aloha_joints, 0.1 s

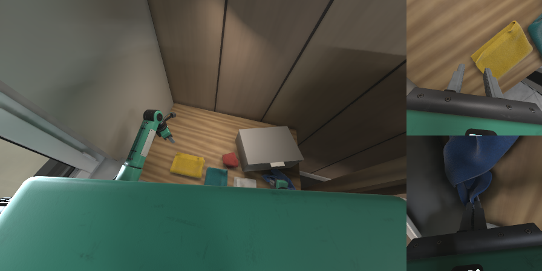R joints -33 3 19 106 25 -41 69, 332 -398 865, 59 -4 -80, -80 5 -59, 2. L joints 14 14 -11 92 31 -102 -43, 538 222 978, -3 -26 -97, -84 -51 16, 36. Torso joints 926. Base. Head 3 58. Camera 122 4 1703, 53 3 -85, 5 -100 0
[0.247, 0.238, -0.188, 1.606, 0.549, -1.774, -0.755, 0.33, -0.569, 0.048, 0.332, 1.858, 0.439, -0.718, 1.205, 0.02, 0.926, 0.000, 0.000, 0.000, 0.052, 1.012]

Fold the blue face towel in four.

[0.246, 0.238, -0.188, 1.606, 0.549, -1.774, -0.755, 0.33, -0.612, 0.031, 0.346, 1.953, 0.420, -0.784, 1.226, 0.00, 0.926, 0.000, 0.000, 0.000, 0.050, 1.011]
